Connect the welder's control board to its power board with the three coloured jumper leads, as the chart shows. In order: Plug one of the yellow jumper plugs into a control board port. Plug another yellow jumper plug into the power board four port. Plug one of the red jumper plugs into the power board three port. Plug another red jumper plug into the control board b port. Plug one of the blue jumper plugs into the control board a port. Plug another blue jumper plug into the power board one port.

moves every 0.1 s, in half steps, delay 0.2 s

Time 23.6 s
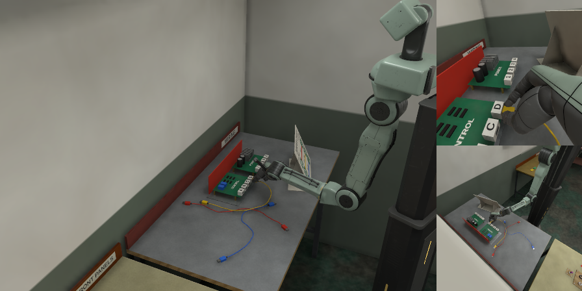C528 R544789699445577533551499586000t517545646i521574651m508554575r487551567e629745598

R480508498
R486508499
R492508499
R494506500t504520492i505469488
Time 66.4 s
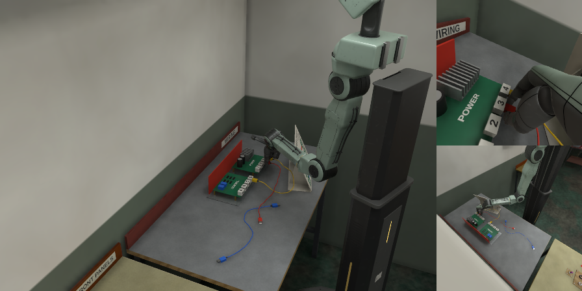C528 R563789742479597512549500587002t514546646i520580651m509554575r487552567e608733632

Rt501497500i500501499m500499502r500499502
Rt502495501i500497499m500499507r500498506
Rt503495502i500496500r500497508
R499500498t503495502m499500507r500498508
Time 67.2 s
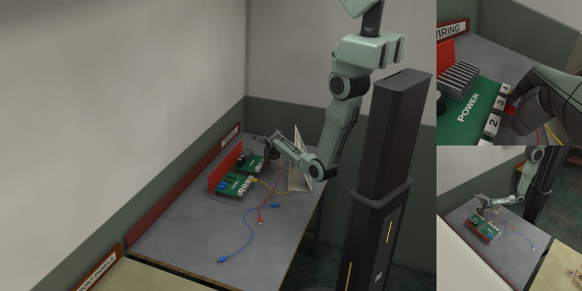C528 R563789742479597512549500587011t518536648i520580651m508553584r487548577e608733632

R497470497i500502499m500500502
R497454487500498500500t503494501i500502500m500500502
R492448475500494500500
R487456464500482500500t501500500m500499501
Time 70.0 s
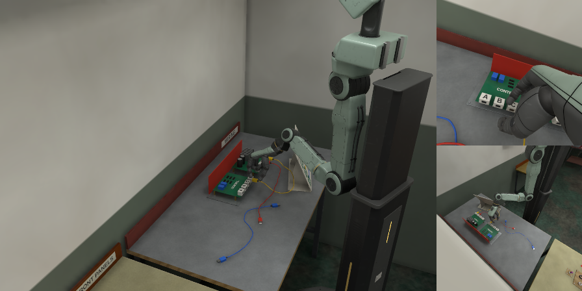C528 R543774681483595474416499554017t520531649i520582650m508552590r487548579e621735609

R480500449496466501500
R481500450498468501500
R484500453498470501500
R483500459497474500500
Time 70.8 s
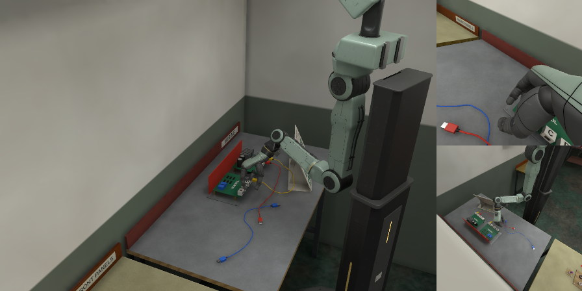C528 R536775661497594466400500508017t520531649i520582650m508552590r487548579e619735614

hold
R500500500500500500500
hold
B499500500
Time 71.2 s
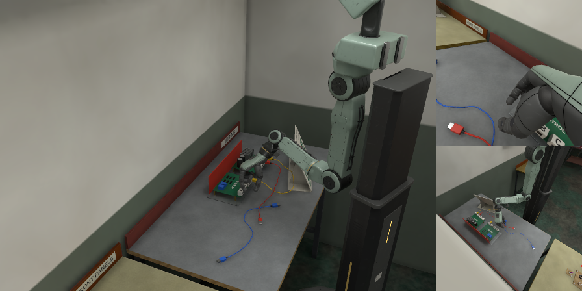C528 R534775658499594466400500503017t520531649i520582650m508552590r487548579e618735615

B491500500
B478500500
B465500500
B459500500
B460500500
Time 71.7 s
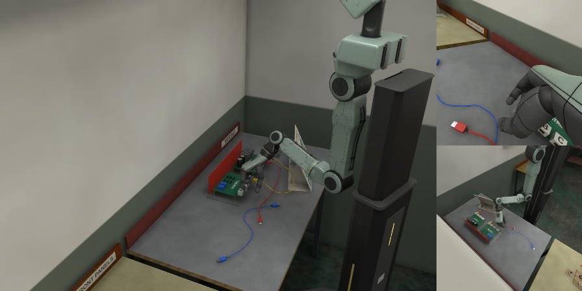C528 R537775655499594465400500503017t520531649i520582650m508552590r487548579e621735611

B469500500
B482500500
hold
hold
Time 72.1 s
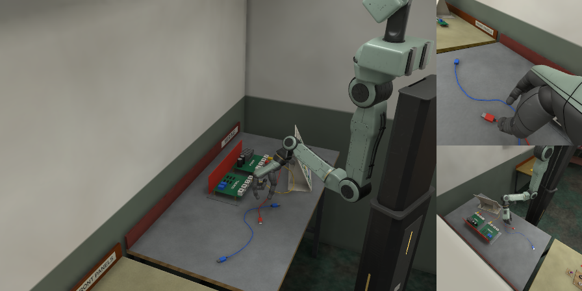C528 R549774641499594466400500503017t520531649i520582650m508552590r487548579e632735598

hold
R502498499
hold
hold
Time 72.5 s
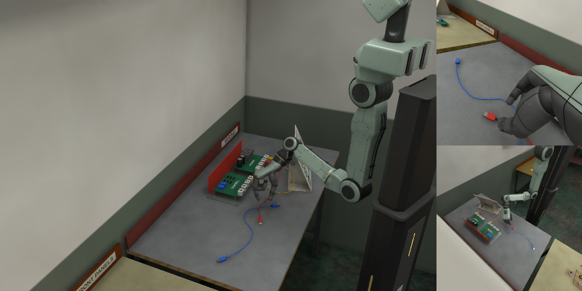C528 R549775641499594466400500503017t520531649i520582650m508552590r487548579e633735597

hold
hold
R500512500497502500500
R503524500494504500500
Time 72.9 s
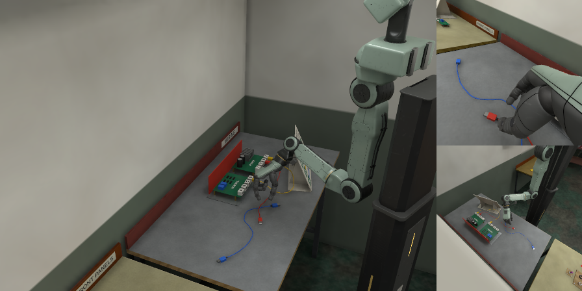C528 R549775641499594466400500503017t520531649i520582650m508552590r487548579e633735597

R504538502490506501500
R503546503487508500500
R503546503487508500500
R504544502489508502500
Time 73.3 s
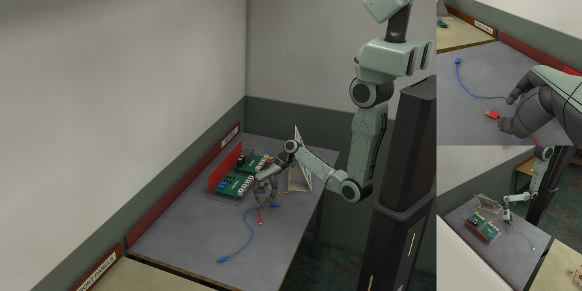C528 R550780641498592461400500506017t520531649i520582650m508552590r487548579e633735597

R504536502491506502500
R503526500496504501500
R503512500497502500500
R500504500
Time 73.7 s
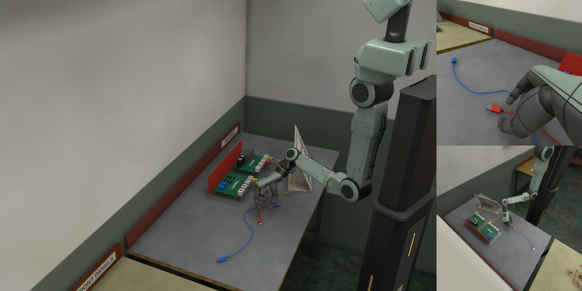C528 R550789641495588453401500511017t520531649i520582650m508552590r487548579e633735598

hold
hold
R491502489500498500500
R480508477500496500500
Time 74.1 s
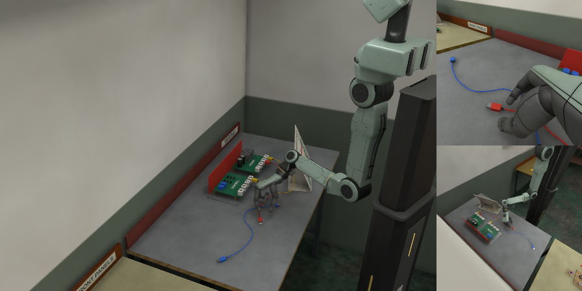C528 R550791641494588452401500512017t520531649i520582650m508552590r487548579e632735598

R475518471500494500500
R475526471500494500500
R483526480
R495522491
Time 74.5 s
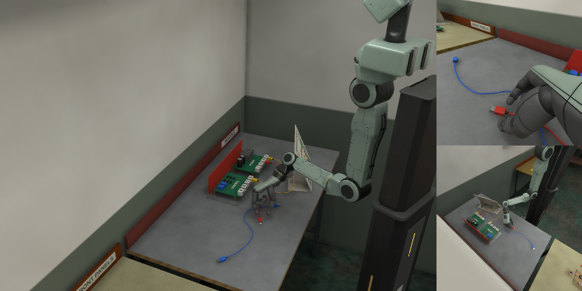C528 R547793636496588452400501509017t520531649i520582650m508552590r487548579e632735599

R502512499501500502500
R500504500
hold
R500500500t500502500i500499500
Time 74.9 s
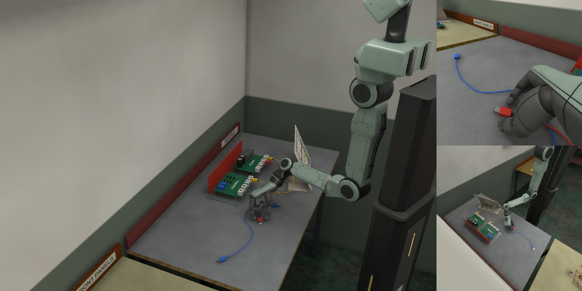C528 R545798634497588452400500507017t520531649i520582650m508552590r487548579e632735599

Rt500505500i500496500
Ri500496500
Rt500505500i500495500
Rt500504500i501495500
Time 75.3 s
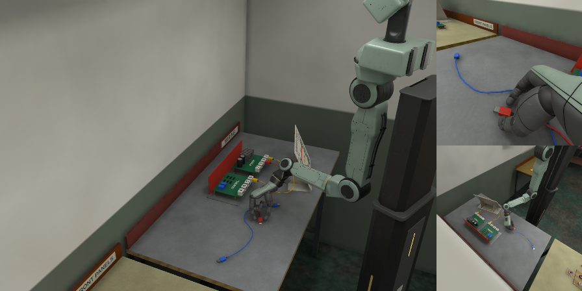C528 R545798634496588452400500508013t520534649i521579650m508552590r487548579e632735599

Rt500504500i501495500
Rt500504500i501495500
Rt500504500i500495500
Rt500501500i500499500
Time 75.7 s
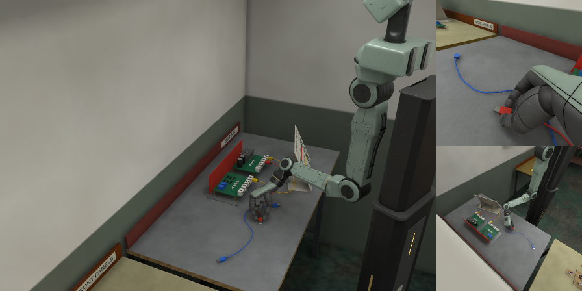C528 R545798634496588452400500508005t520539649i521574650m508552590r487548579e632735599

Rt500504498i500496498m500500499r500500499
Rt500508497i501492497m500500496r500500496
Rt500509497i501491497
Rt501509498m500500496r500500496
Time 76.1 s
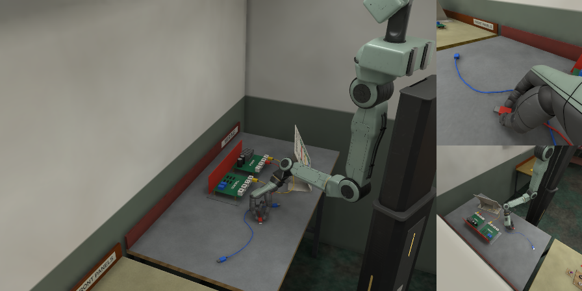C528 R545798634496588452400500508003t520540649i521572650m508552589r487548579e632735599

Rm500500496r500500497
Rm500500496r500500497
Rm500500496r500501497
hold
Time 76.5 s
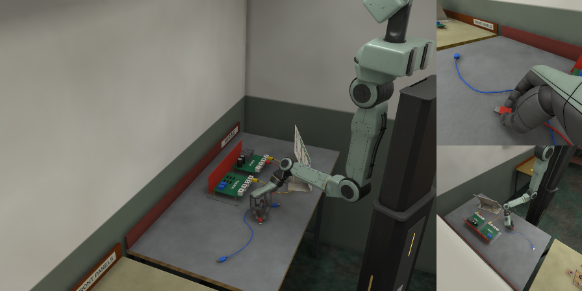C528 R545798634496588452400500508003t519540648i521572650m508553583r487548574e632735599

R500498500499500498500m500500496r500501497
R500490503496500495500
R498478507493500492500m500500497r500501497
R496466511490500485500m500501498
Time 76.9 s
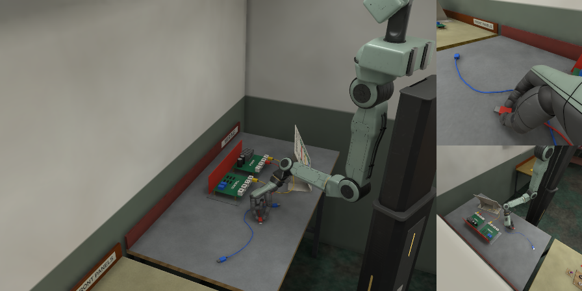C528 R545797634497587452400501508003t519540648i521572650m508553579r487550570e632735599

R497454518486500480500
R500446540483500477500m500501499r500501499
R501444557485502476500
R503460550492514481500
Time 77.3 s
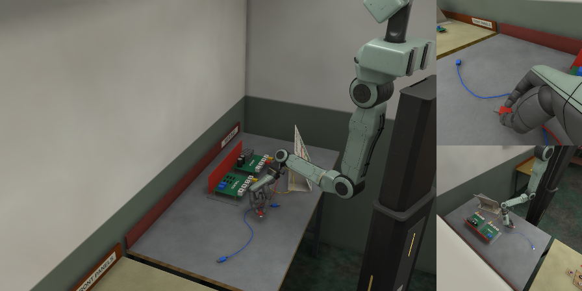C528 R545789637507583444401513507003t519540648i521572650m508554577r487551568e628735604

R506480532500528487500
R507490520505534490500
R507492518508534491500
R506494519509534492500
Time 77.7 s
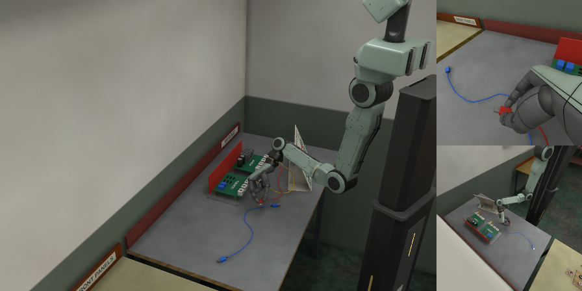C528 R546781646508579439406526521003t519540648i521572650m508554576r487551567e623734611

R504496517509536492500
R504496517509536492500
R505496515509534495500
R505498515509534495500
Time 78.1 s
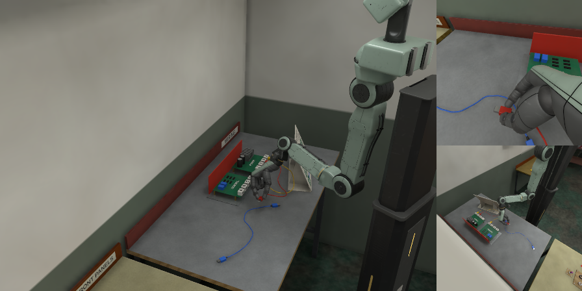C528 R546780651497582443417530547003t519540648i521572650m508554576r487551567e627735605

R505498515510534494500
R505498515512534495500
R505498515510534497500
R505498515510534497500
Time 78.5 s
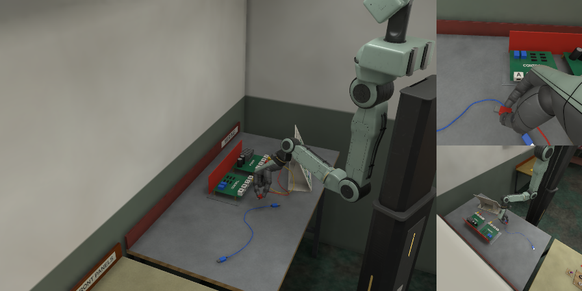C528 R547780655487587452434529570003t519540648i521572650m508554576r487551567e632735599

R503498513510534497500
R503498513510536497500
R505498515511536498500
R503498513511534498500
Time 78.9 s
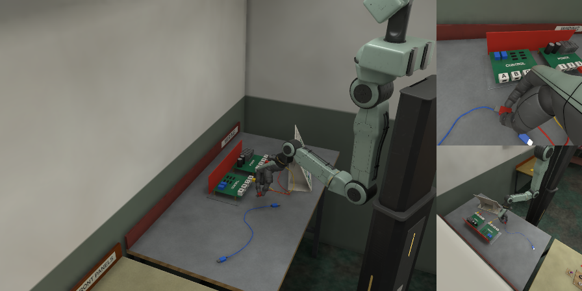C528 R548779658477590463456524587003t519540648i521572650m508554576r487551567e636735594

R503500513510534499500
R503500513510534499500
R503500513510536499500
R500500513510536499500
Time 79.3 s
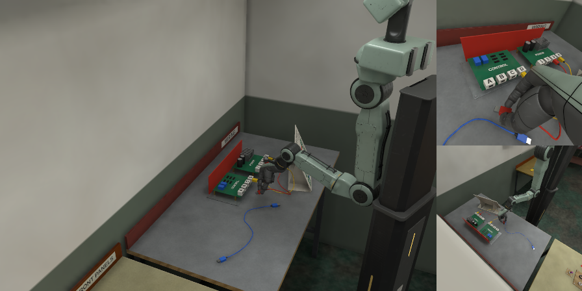C528 R548779662470593478482517597003t519540648i521572650m508554576r487551567e640734592

R500500513508534501500
R502500514510534502500
R500502516510536502500
R499502517510536502500
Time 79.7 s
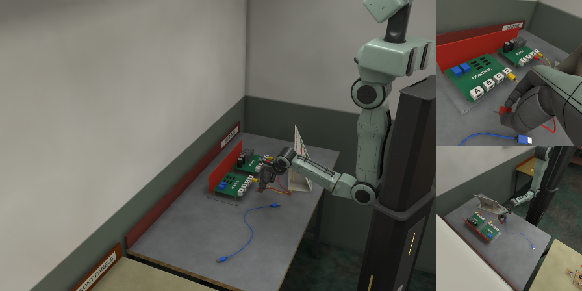C528 R548779666466594494509510599003t519540648i521572650m508554576r487551567e641734593

R499504517510534505500
R497504515510532505500
R497504515508530506500
R497506515507524508500
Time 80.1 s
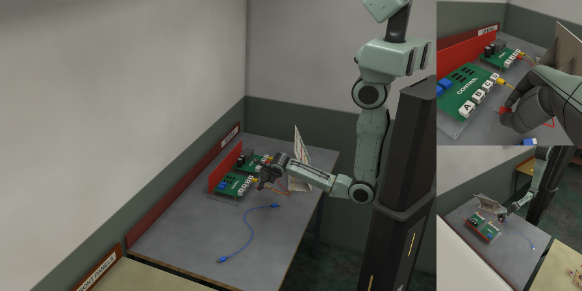C528 R548780670463593510535503594003t519540648i521572650m508554576r487551567e639735595

R496510517507516508500
R493510516507508508500
R490510513505502506500
R495506507504500505500
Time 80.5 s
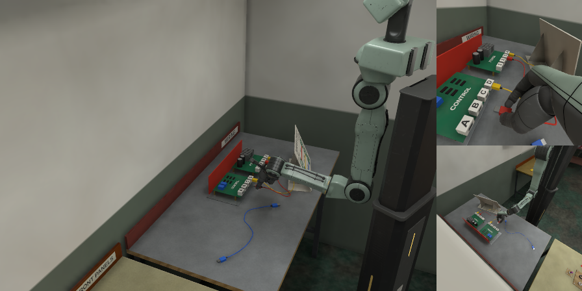C528 R547781674461589522549501587003t519540648i521572650m508554576r487551567e636735597

hold
hold
R500500500
R498502501
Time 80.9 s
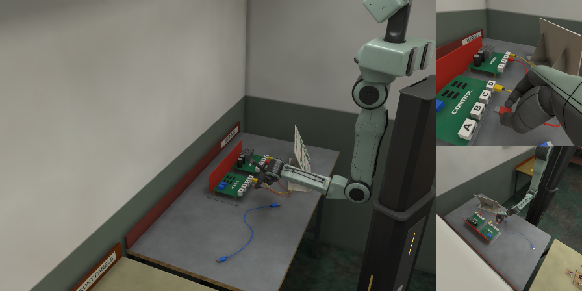C528 R546782676458588524550500587003t519540648i521572650m508554576r487551567e636735597

R491506505
R485510507
R485518507
R487524506
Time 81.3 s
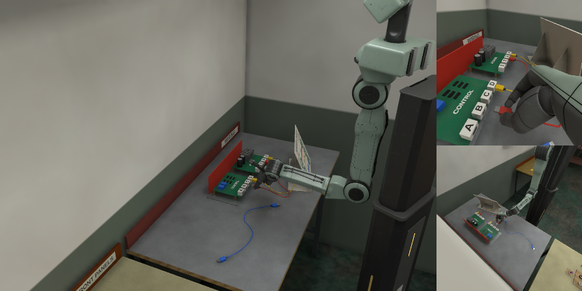C528 R545783677458588524550500587003t519540648i521572650m508554576r487551567e635735598

R488522505
R493516501
R497508500
hold
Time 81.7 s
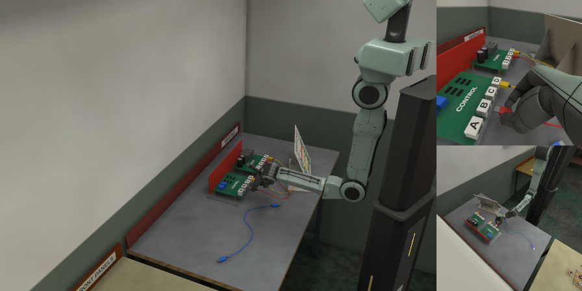C528 R542788678458588524550500587003t519540648i521572650m508554576r487551567e632735599

hold
R497498503
R493498504
R490500503
R490500503
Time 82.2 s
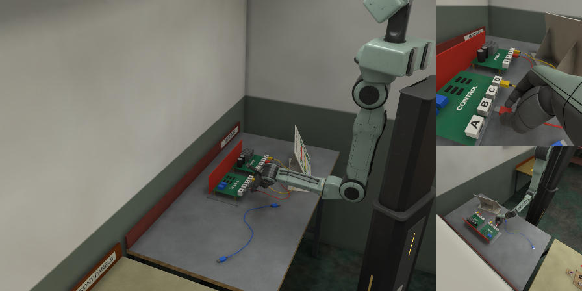C528 R542788678458588524550500587003t519540648i521572650m508554576r487551567e631735599

R493498504
R493500504
R493502504
R494502502
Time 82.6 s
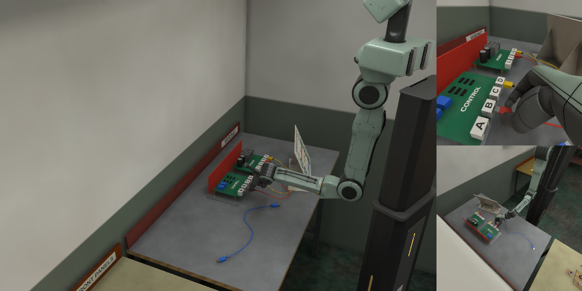C528 R539788679458588524550500587003t519540648i521572650m508554576r487551567e629735600

R494500502
hold
hold
R493502501t503511497i501491497
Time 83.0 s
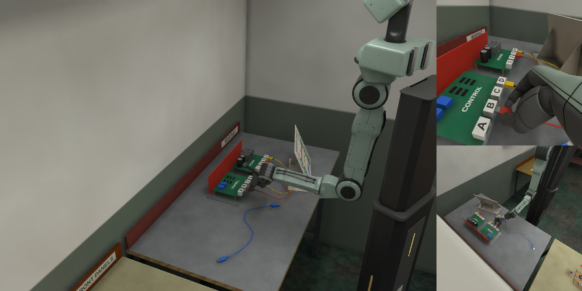C528 R539788679459588524550500587003t519541648i521572650m508554576r487551567e628735601

R489502499t504516495i502485495r500500501
R486502499
R486502502t504516495i503483495
R486502502i503483494r500500499
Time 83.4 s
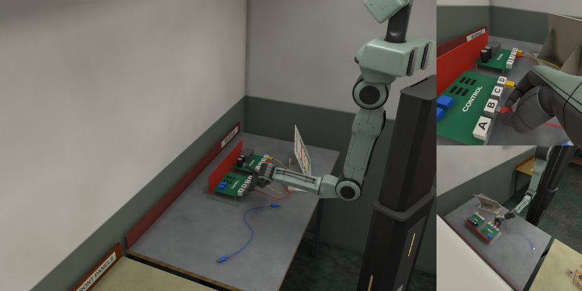C528 R538789679459588524550500587002t519542648i521572650m508554576r487551567e627735601

R486502502
R487502500
hold
hold
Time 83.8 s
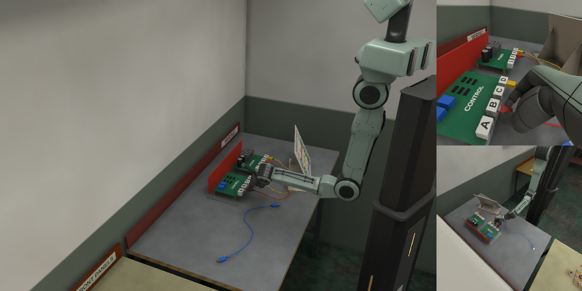C528 R537789679459588524550500587002t519542648i521573650m508554576r487551567e626735601

R489502502t504518494i504478492r500500501
R490502503t506528488i506468486
Rt506530487i506466485
R489502502t506530487
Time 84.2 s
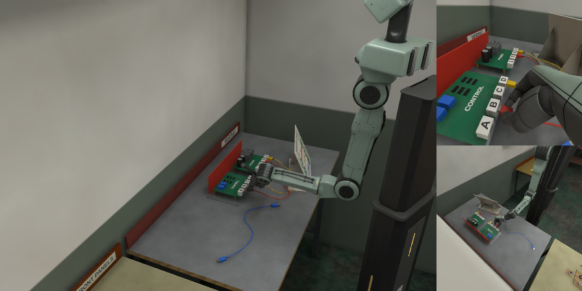C528 R537789679459588524550500586001t519543648i521573650m508554576r487551567e626735602

R484502500
R479502500
R474502501
R472504501t505529487r500500499
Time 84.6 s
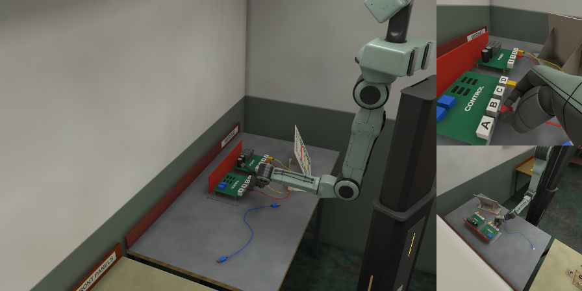C528 R537789679459588524550500586000t519544647i522573650m508554576r487551568e626735602

R469504500
R464504502
R460506500
R461506497
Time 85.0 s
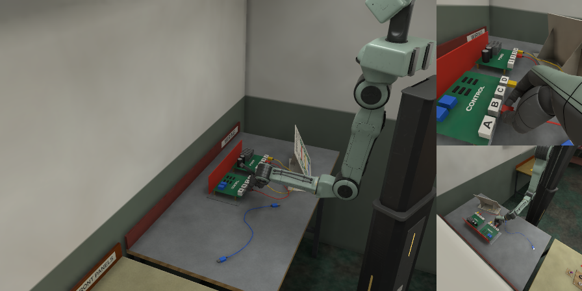C528 R536789679460588525551499586000t517546646i522575651m508554576r487551567e624735602

R463506497500494503500
hold
hold
R477506498
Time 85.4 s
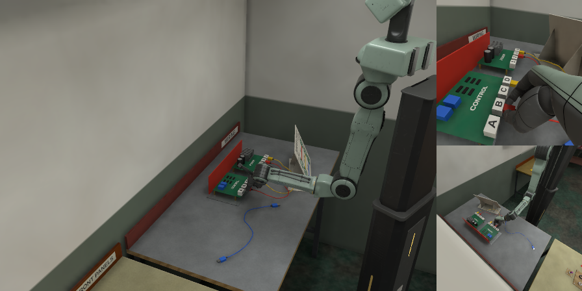C528 R534789679460588525551499586000t516549645i521578651m508554576r487551567e623734603

R484506500
R491504502
R496504501t505519493i504470489
Rt501507498i501490498
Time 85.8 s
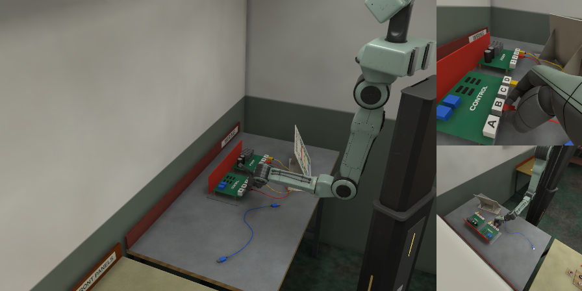C528 R534789679459588525551499586000t516548646i522577651m508554576r487551567e623734603

Rt499501499i500501500
R494504500t500500499
Ri500501500
Rt500499500
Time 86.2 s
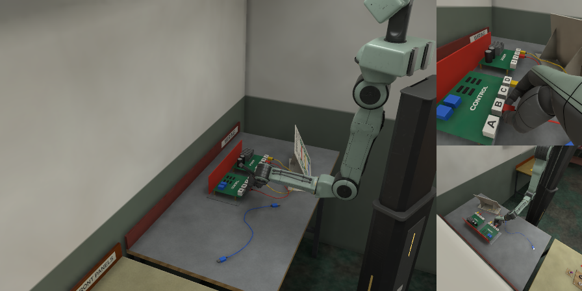C528 R534789679459588524549499587000t516547646i521579651m508554576r487551567e624735602

Rt500497500i500502499
Rt500496500i500502499
Ri500503499
Rt500499500i500502500
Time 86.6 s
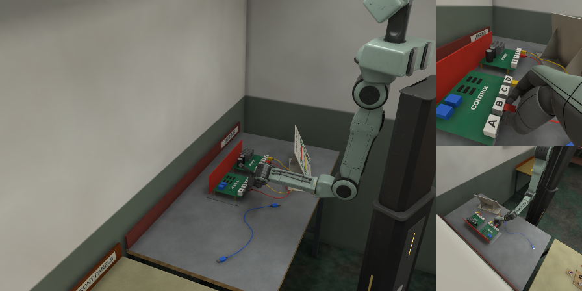C528 R534789679458588524549500587003t515545645i521581651m508554576r487551567e624735602

Ri500500501
Rt502496501i500497500m500499505r500498505
Rt503494503i500495500m500498509r500497507
Rr500498507
Rm500500503r500500505
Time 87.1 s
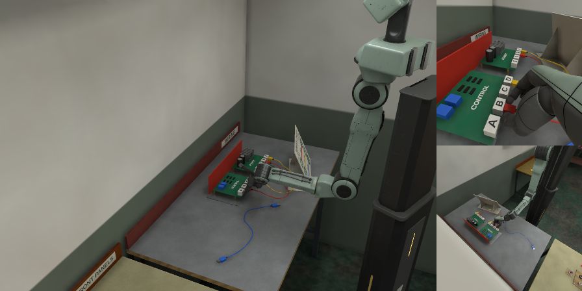C528 R534789679458588524549500587006t516542646i521582651m508554577r487551568e624735602

R499498498t501497500i500499499m500500502r500500503
R503486497t502493501i499502499m500500503r500500503
R509472495499500498500t502492501i499502499r500500503
R518466487496496495500i499501499m500500503
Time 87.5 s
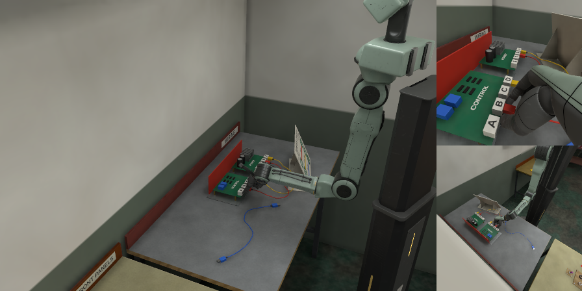C528 R534789679458588524549500587009t518537648i521580651m508552585r487549576e624735602

R524466482492490488500t500499500r500500502
R529474478492484481500
R530482474489480475500i500500501m499501501
R530490474489480472500
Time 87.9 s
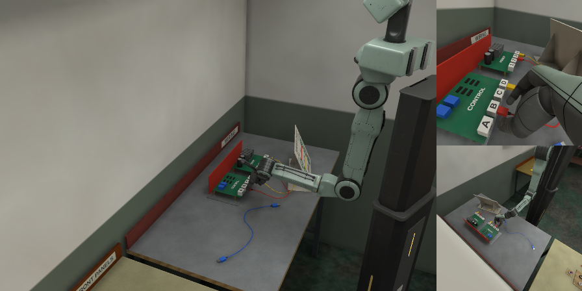C528 R538782677462590519546500589017t519530649i520581650m508552589r487549579e628735601

R529494475489480472500
R528498474490478469500
R528502474491478471500
R526504475492480470500
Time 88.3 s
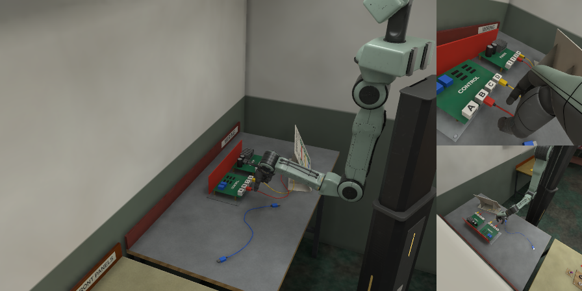C528 R545780670478597507532500595017t519531649i520582651m508553589r487549580e630735600

R525506474494480468500
R525508474495478470500
R526512472497478471500
R525514474498480473500
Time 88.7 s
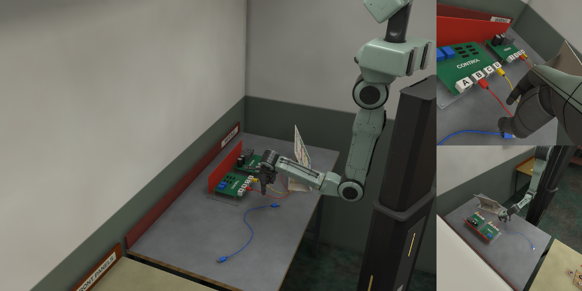C528 R552780664501600500515500599017t519531649i520582651m508553589r487549580e630735600

R525518476499482474500
R521520479499486477500
R516520481500488482500
R512518487501490486500
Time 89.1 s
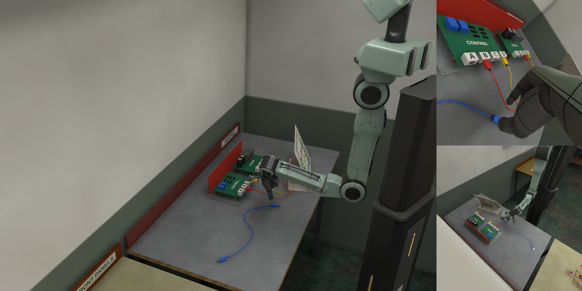C528 R559783658523597501499499600017t519531649i520582651m508553589r487549580e631735599

R511514491499492490500
R506508495
hold
hold
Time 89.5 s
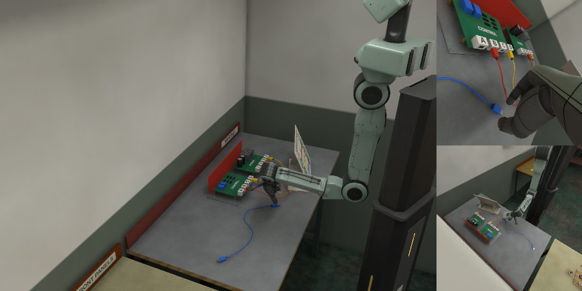C528 R562787655534594503491500600017t519531649i520582651m508553589r487549580e632735599

hold
R501510510500498500500
R502522517500496500500
R501532520500494500500
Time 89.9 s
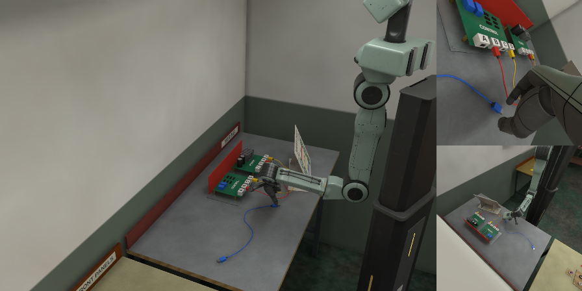C528 R563788655534594503491500600017t519531649i520582651m508553589r487549580e633735599

R501536520500494500500
R502534511
R500524503
R500512500
